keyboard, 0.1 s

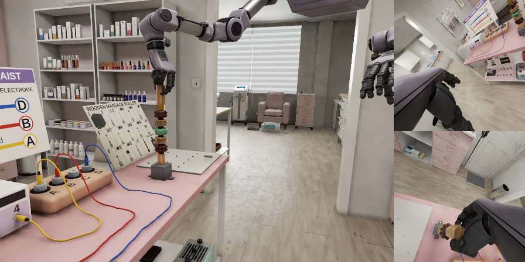R -132 38 1051, -28 93 25, 69 38 -61, 28, tips 15 25 124, 22 68 125, 5 68 125, -11 40 62, -27 38 56. L 494 43 769, -6 97 -24, 86 17 47, 96, tips 15 12 123, 26 -105 124, 5 -106 125, -16 -106 122, -40 -102 103. Base. Camera 1141, 0 18 98, 100 -1 0

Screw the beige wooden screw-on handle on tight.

R> a1 e13 x15 thumb 0 2 -2 index 0 -1 -1 middle 0 -1 -1
